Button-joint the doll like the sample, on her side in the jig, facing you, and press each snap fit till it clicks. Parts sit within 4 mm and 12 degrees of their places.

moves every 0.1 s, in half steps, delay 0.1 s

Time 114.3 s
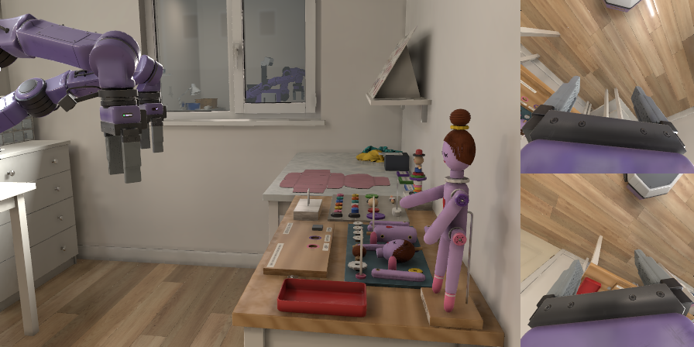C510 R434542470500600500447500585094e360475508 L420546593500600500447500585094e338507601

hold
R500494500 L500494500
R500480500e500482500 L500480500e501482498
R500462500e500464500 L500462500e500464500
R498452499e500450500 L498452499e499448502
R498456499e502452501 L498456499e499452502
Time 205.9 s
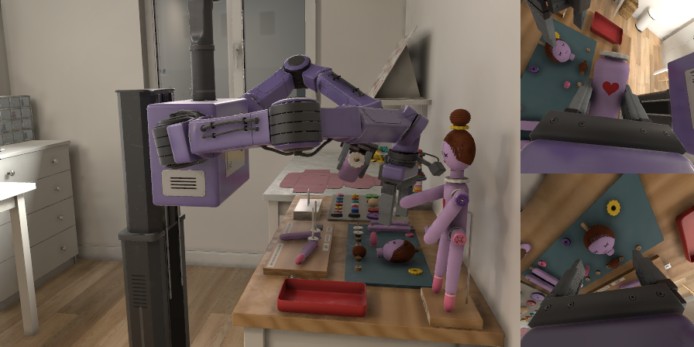C510 R576581522490599502444496417087e516519468 L557558561463564433408464517051e531492661

R520540513481444503500e528526550
R512532508488464501500
R505520502494482499500
R501510498
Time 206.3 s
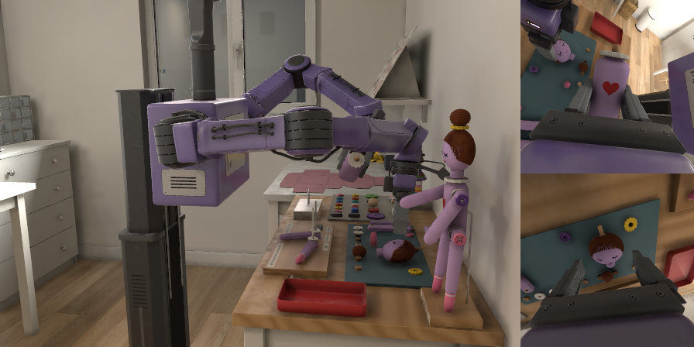C510 R580588525490599486478485404087e521523478 L557558561463564433408464517051e531491661

hold
hold
R500500500
hold
R500504500
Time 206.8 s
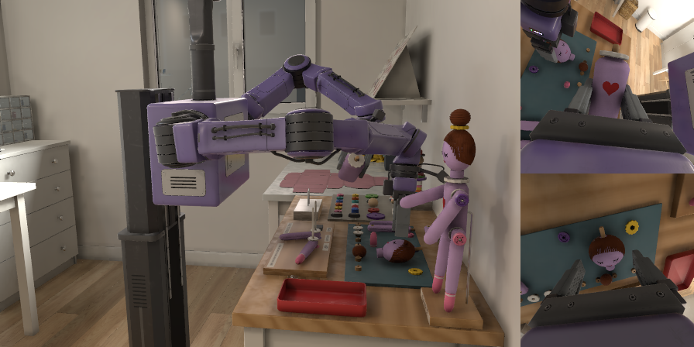C510 R580590524491598485481484403087e522524478 L557558561463564433408464517051e531491661

R498510499503500499500
R496524498
R495540496503500497500
R496552494
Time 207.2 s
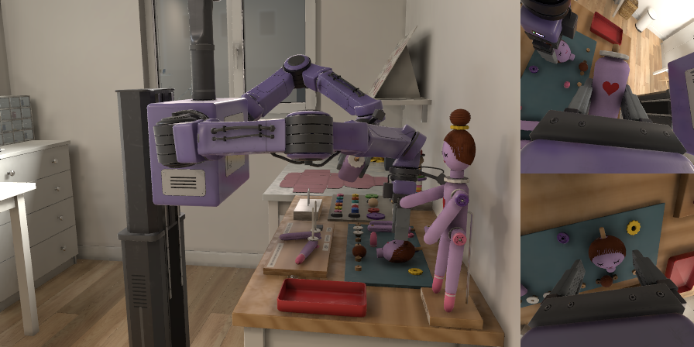C510 R580592524492599486481485403087e521525478 L557558561463564433408464517051e531491661

R495556491e498532490
R496548494e496528494
R498534495e499522497
R499518497
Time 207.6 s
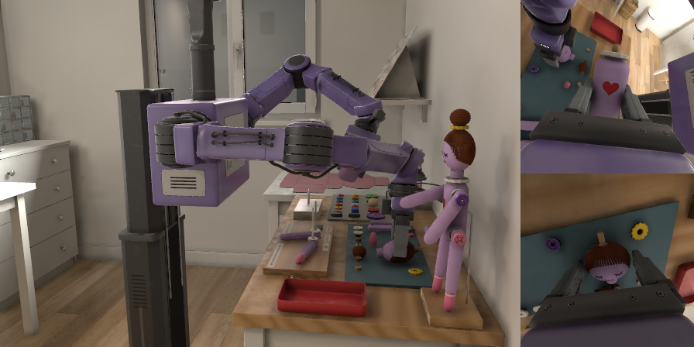C510 R579602523492599487481486403087e521530476 L557558561463564433408464517051e531491661

hold
hold
hold
R500500500500500500460
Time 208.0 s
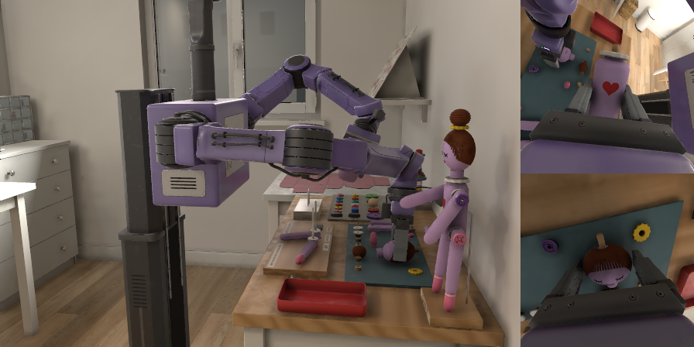C510 R579603523493599487481486403087e521531476 L557558561463564433408464517051e531492661

R500500500500500500460
R500500500500500500460
R500500500500500500490
R500494500500500500490
R500484500500500500490
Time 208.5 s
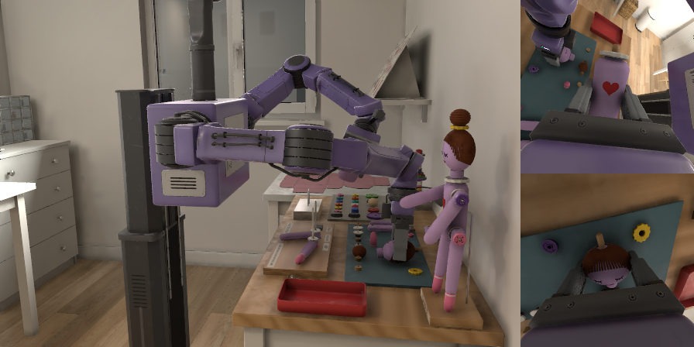C510 R579603523492599487481486403073e521531476 L557558561463564433408464517051e531492661

R497464501498506499500
R492440503496516500500
R482414507491536500500e501444507
R470394513486558502500
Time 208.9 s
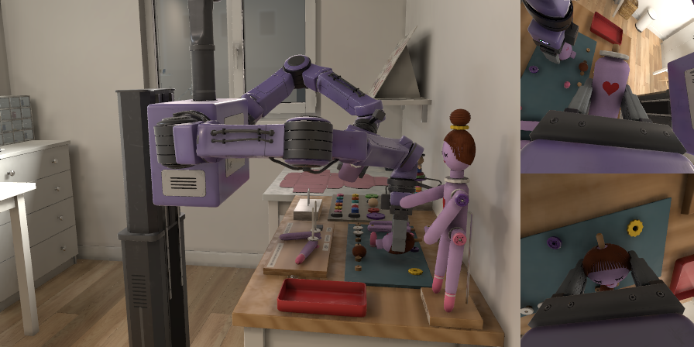C510 R578596523492599486475484404073e521527476 L557558561463564433408464517051e531492661

R463384519479576502500
R458380521475584502500
R455378522471586500500
R455378522470588500500e480394559
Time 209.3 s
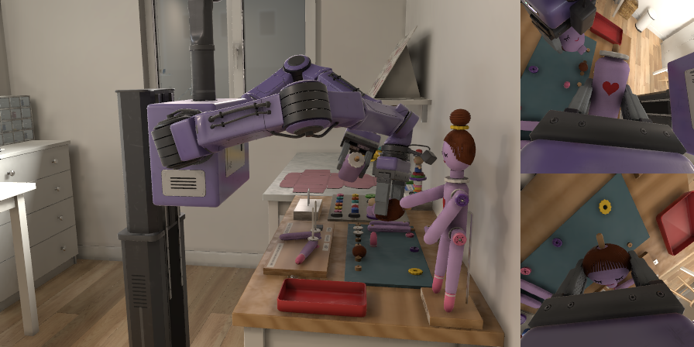C510 R572576526484596479436474428073e520512480 L557558561463564433408464517051e531492661

R456376520467588496500e472396567
R456378520465586495500e465400574
R459384523464580493500e460408581
R463398525466572493500
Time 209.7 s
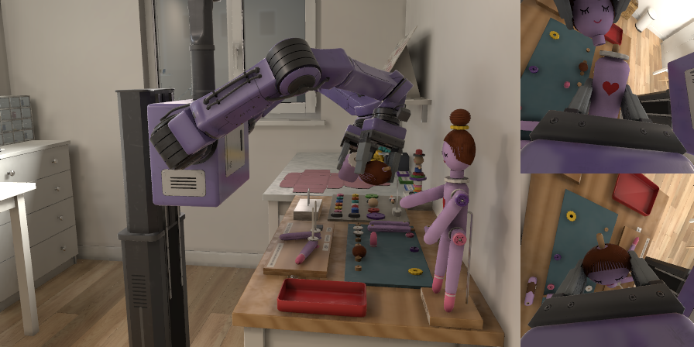C510 R564554529473592472409466477073e515492491 L557558561463564433408464517051e531492661

R471426526472556494500
R481458522482534496500
R491484516492516499500
R497496507
